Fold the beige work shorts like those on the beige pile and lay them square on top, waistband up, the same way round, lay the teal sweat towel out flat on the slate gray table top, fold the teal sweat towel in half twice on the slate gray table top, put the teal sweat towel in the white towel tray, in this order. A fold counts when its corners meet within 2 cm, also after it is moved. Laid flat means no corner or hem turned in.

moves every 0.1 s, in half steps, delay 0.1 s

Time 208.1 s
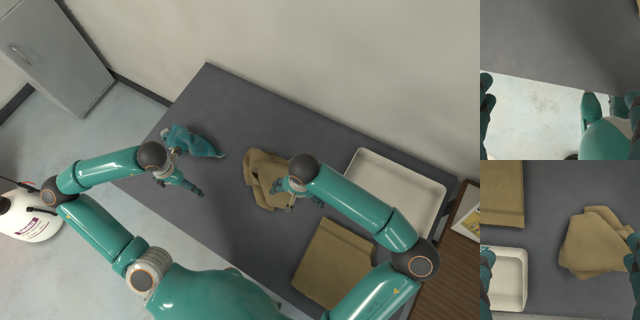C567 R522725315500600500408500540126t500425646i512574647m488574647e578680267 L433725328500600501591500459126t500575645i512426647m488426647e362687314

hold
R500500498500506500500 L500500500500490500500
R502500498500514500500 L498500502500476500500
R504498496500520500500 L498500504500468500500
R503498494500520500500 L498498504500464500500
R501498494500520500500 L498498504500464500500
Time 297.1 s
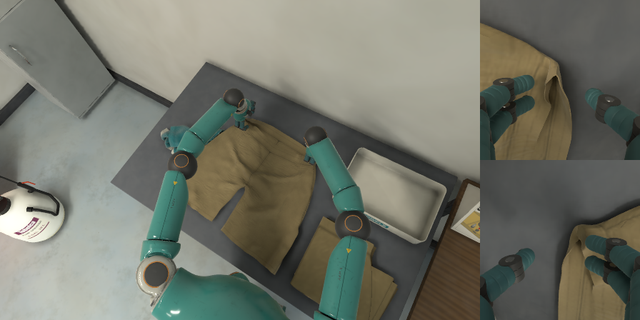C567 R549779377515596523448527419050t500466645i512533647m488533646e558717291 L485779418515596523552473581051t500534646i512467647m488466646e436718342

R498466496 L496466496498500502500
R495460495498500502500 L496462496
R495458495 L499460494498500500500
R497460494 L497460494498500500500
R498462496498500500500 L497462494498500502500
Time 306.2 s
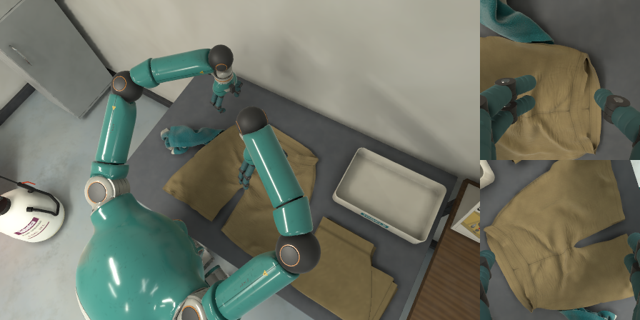C567 R499713334508599488418500443126t500425645i512574646m488574647e516670271 L472730405495600505572500569056t500542646i512470647m488469647e399683394

L557534471500494496500t500488500i500504500m500504500e547508487
L555534471500492498500t500492500i500501500m500501500
L555534471498494498500t500493498i500508498m500508498
L551534474498494496500t500497500i500501500m500501500
L546534477498494496500t500493499i500505499m500505499
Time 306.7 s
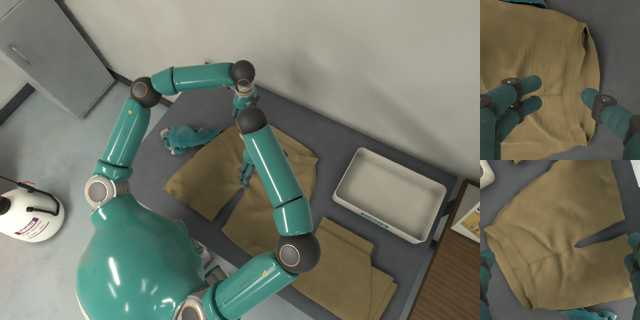C567 R499712334508599488418500443126t500425645i512574646m488574647e516670271 L488740397497600503568500573036t500529645i512476646m488476646e413686390

L540532479498494498500t500487497i500509498m500508498
L538532481498494498500t500499500i500498500m500498500
L533532486498494496500t500503501i500496501m500496501
L527530489500494496500
L521530491500494498500
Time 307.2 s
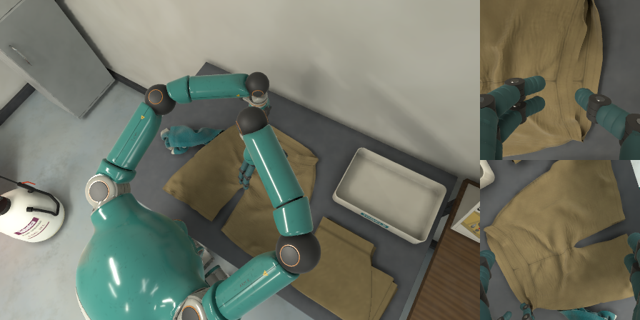C567 R499713334508599488418500443126t500425645i512574646m488574647e516670271 L498749392500600500563500577032t500525645i512476646m488476646e423692386

L517532492500494500500
L517534494500496500500
L518536496500496500500
L516538496500496500500
L516536498500496498500
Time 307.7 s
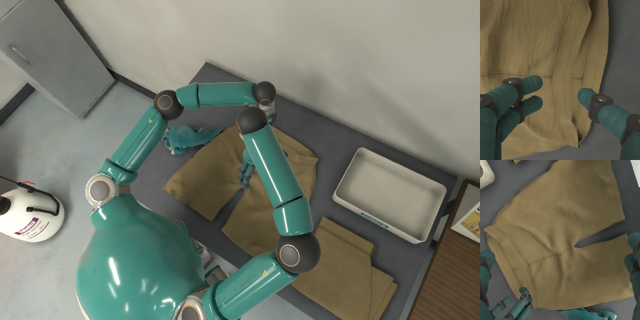C567 R499712334508599488418500443126t500425645i512574646m488574647e516670271 L503758390499600500560500580035t500526645i512475647m488475647e428697384

L514534498500496500500
L514534498500496500500
L512530499500494500500
L510528499500494500500
L508520501
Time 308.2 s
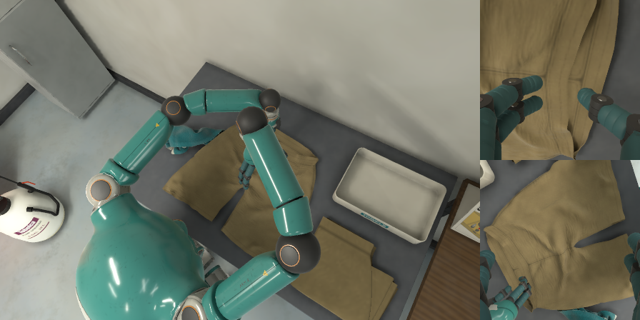C567 R499712334508599488418500443126t500425645i512574646m488574647e516670271 L507767390500600500556500583035t500526645i512475647m488475647e432703382

L506516499500496500500
L504508500
hold
L500500500
hold
L500502500
L502512498
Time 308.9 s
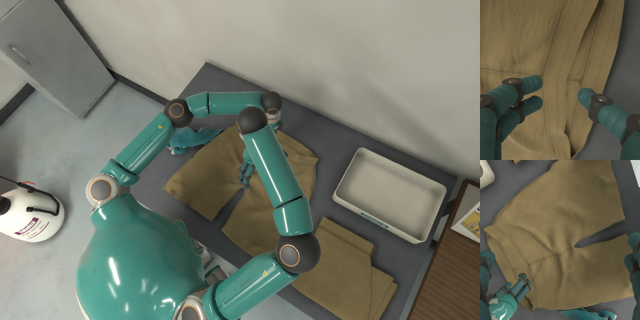C567 R499712334508599488418500443126t500425645i512574646m488574647e516670271 L508770390500600500554500584035t500526645i512475647m488475647e434705381

L505524495
L507534495
L509538493
L507538495
L504534496
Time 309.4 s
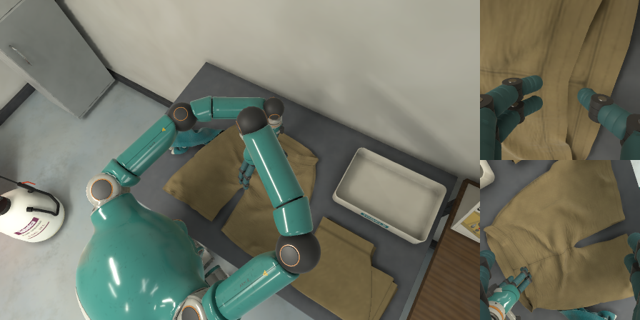C567 R499713334508599488418500443126t500425645i512574646m488574647e516670271 L510779388499600500554500584035t500526645i512475647m488475647e436710380

L502528498
L502524500
L502522500
L500520500
L500516500
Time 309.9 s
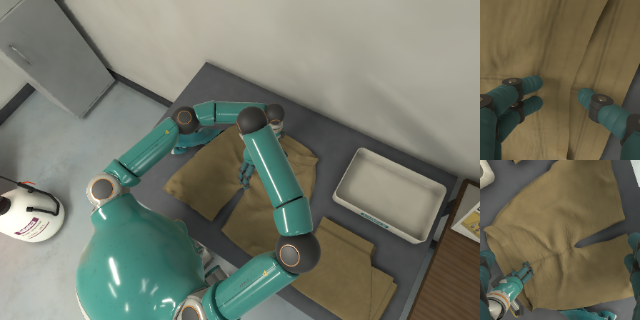C567 R499712334508599488418500443126t500425645i512574646m488574647e516670271 L510785388500600500554500584035t500526645i512475647m488475647e437714380

L500514500
L500512500
L500510500
L500506500
hold
hold
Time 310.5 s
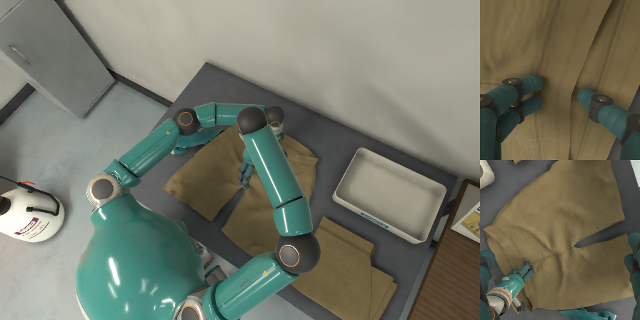C567 R499712334508599488418500443126t500425645i512574646m488574647e516670271 L510788388500600500554501584035t500527645i512475646m488475646e437715379

Lt500495500i500505500m500505500
hold
Lt500495500
Lt500495500i500505500m500505500
Lt500495500
Lt500495500i500505500m500505500
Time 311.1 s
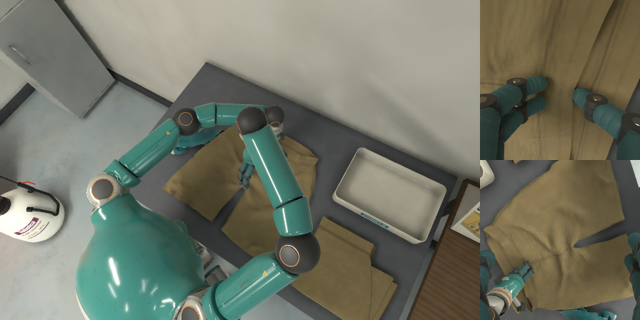C567 R499712334508599488418500443126t500425645i512574646m488574647e516670271 L510788388500600500554501584025t500521646i512479646m488479646e437715379

Lt500495500i500505500m500505500
Lt500495500i500505500
L500506502t500494500i500505500m500505500
Lt500494500i500505500m500505500
Lt500494499i500505500m500505500
Lt500493499i500505500m500505500
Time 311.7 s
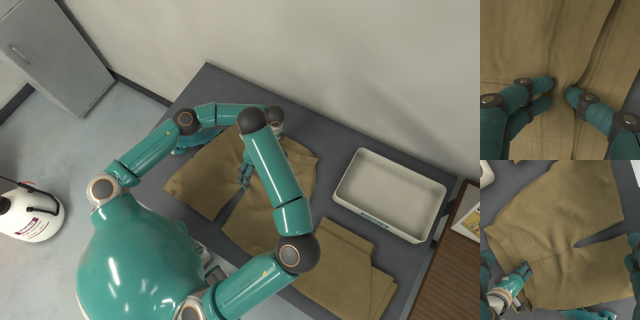C567 R499712334508599488418500443126t500425645i512574646m488574647e516670271 L510788388500600500554500584011t500513646i512485647m488485647e437715379

Lt500499499i500506500m500506500
Li500507499
Li500501499m500506499
Lm500507499
hold
Lt500494498i500505499m500505498
Lt500482492i500514495m500513494
L500508502502500500500t500473485i500522490m500521489
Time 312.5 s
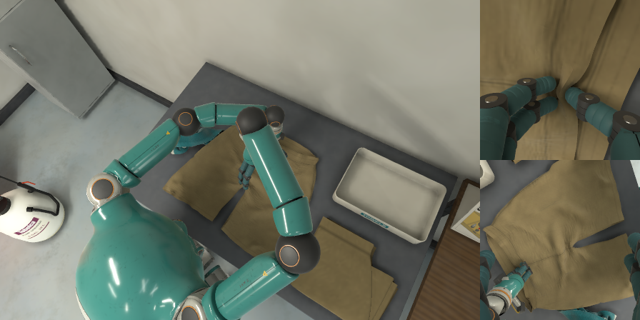C567 R499712334508599488418500443126t500425645i512574646m488574647e516670271 L510788388500600500554500584005t500512645i512490646m488491647e437715379

Lt500473483i500522488m500521488
Lm500520489
L498506502t500476485i500521489
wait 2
L500500504
L503494506
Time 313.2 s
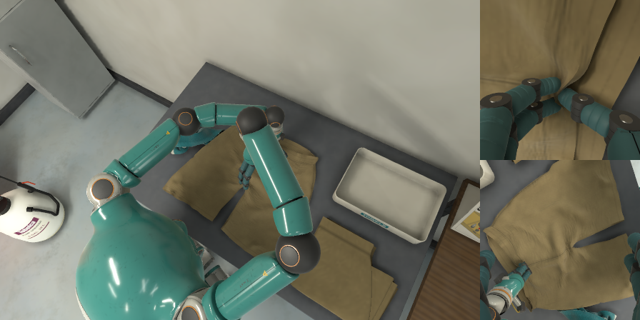C567 R499712334508599488418500443126t500425645i512574646m488574647e516670271 L510788388500600500554500584000t500507643i512493645m488495645e437715379

L505490507
L505486509
L505486511
L507490511
L510494513
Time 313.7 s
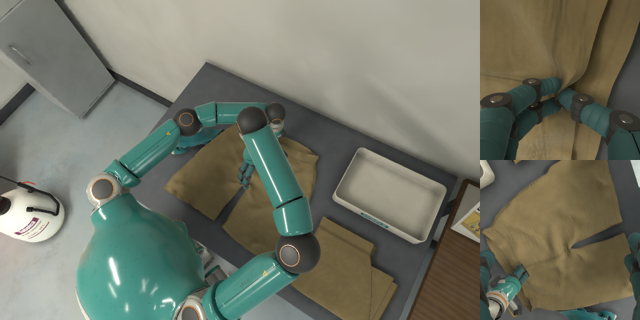C567 R499712334508599488418500443126t500425645i512574646m488574647e516670271 L511785390500600500554500584000t500507643i512493645m488495645e438715378

L512500515
L512502519
L514504520
L516502520
L512502515
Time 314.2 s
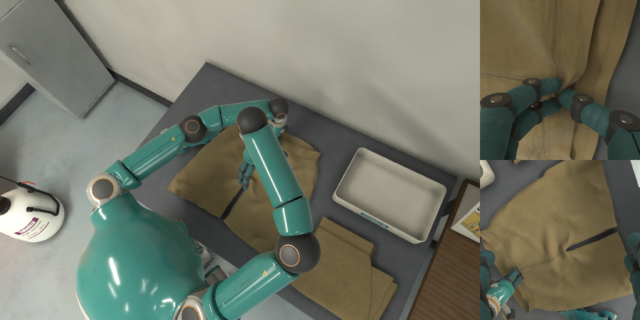C567 R499712334508599488418500443126t500425645i512574646m488574647e516670271 L514785394500600500554500584000t500507643i512493645m488495645e443718372

L505502507500500500500e527522455
Le515512474
L500502502
hold
hold
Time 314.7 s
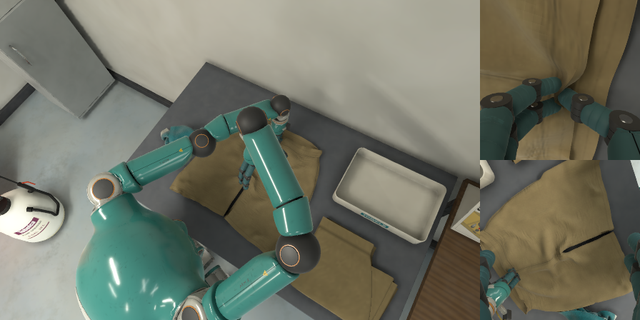C567 R499712334508599488418500443126t500425645i512574646m488574647e516670271 L516785396500600500554500584000t500507643i512493645m488495645e449723363

hold
Lt500485491i500512494m500511494
Lt500506500i500493500m500492500
Lt500522503i500479502m500477502
Lt500526503i500475502m500474502
hold
Lt500509500i500490500m500491500
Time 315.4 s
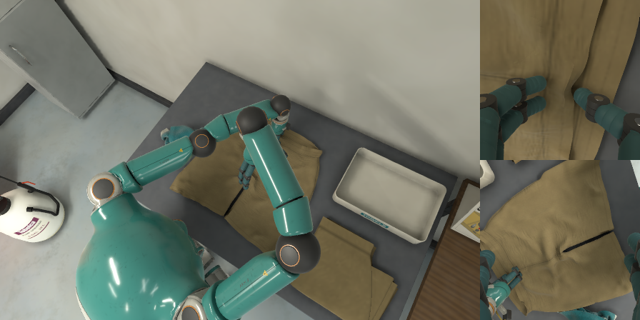C567 R499712334508599488418500443126t500425645i512574646m488574647e516670271 L516785396500600500554500584041t500529646i512472647m488472647e449723363

Li500497500
hold
hold
R496500498t500508500i500492500m500492500 L500490500502502498500t500508500i500493500m500492500e482482536
R492502497502498502500t500513500i500487500m500488500 L498482496504504498500t500516500i500484500m500484500e463464561
R490504497t500512500i500488500m500489500 L494472497504506498500t500524500i500477500m500476500
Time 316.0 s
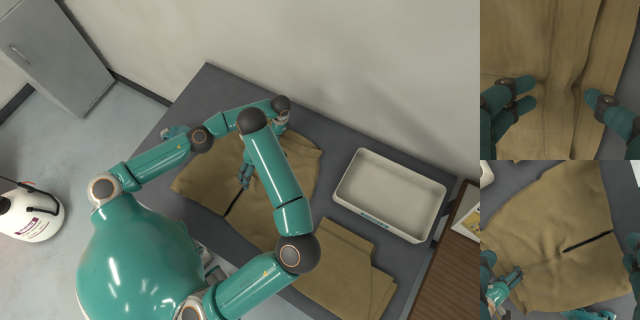C567 R498712334508599489418500443124t500429646i512570647m488570647e516670271 L516783396501600501555499584052t500535645i512466647m488466646e448721366

R488504497502498502500t500509500i500495500m500491500 L491472493502506498500t500521500i500478500m500478500
R485502496502498502500t500505502i500495501m500495501 L493464493504506498500m500486500
R485504494502498504500t500497500i500497500m500498500 L491464495504506498500
R483504494t500499500m500498500 L491462495502506496500
R481506496502500502500t500501498m500499499 L492464497502504498500
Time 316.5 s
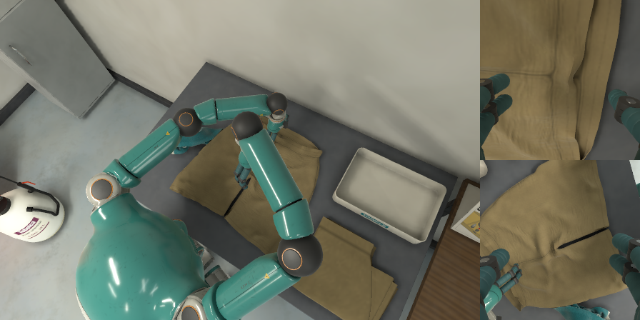C567 R494714332506599491419500441104t500437646i512558647m488559647e517670269 L514774395504600505560494580099t500558645i512442647m488443647e438710378

R479506496502498502500t500503500i500498500m500499500 L494464499504506498500
R479506494502500502500t500516501i500488501m500489501 L494468499504508498500
R477508497502510504500t500501500i500500499m500500499 L490470501504514500500
R473510497502520504500i500502499m500502499 L488472503502520502500
R467512496502526504500i500506499 L485472508502524504500
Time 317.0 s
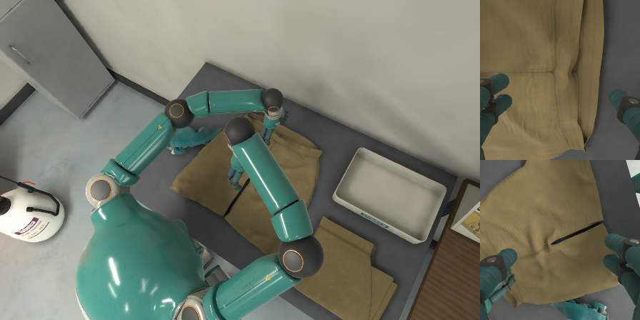C567 R488716331503600493415499447094t500444646i512555647m488555647e518670269 L511765395505600508568491573100t500559645i512442647m488443647e434703381

R461514496502528504500e492490499 L483472508502524504500
R457516497502526504500m500501500 L477470511502524504500
R453516497503526506500 L473472511502524504500
R451518498501526506500 L471470513502524504500
R447522496500526504500 L469472514502524504500
